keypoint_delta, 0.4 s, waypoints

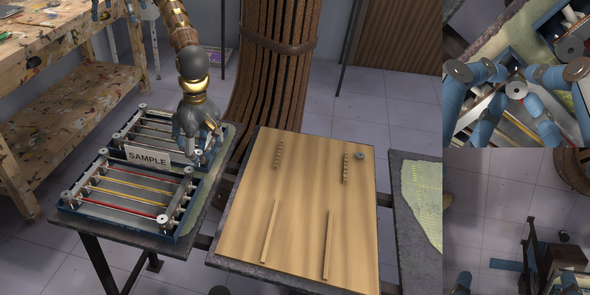R -420 494 1440, 0 100 0, 63 0 -77, 195, tips 0 -110 179, 109 0 179, 0 109 179, -109 0 179. L -70 662 753, 0 100 0, -24 0 -97, 35, tips 0 27 178, 27 0 179, 0 -27 179, -27 0 179. Camera 730, 0 65 76, 100 1 0

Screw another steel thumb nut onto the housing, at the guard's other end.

R500500500 L499500500519500512483500487t500493500i494500500m500508500r507500500
